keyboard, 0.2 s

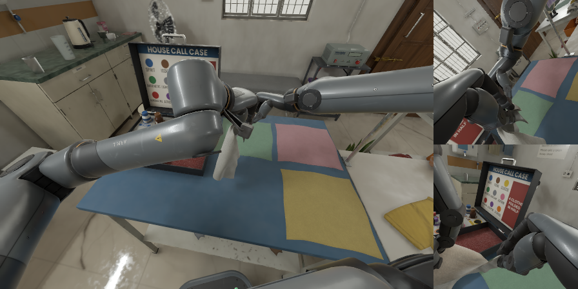R 104 326 433, -51 86 -3, -38 -19 90, 0, tips 15 36 124, 24 48 124, 6 48 125, -14 43 56. L 73 271 337, 15 96 25, -61 29 -74, 0, tips 16 -35 125, 24 -52 125, 6 -51 124, -14 -43 56. Base. Head -11 46. Camera 522, 0 72 70, 100 0 0

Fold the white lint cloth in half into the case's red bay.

R> a9 r11 s1 i4 q3 l3 L> a9 r4 s5 e2
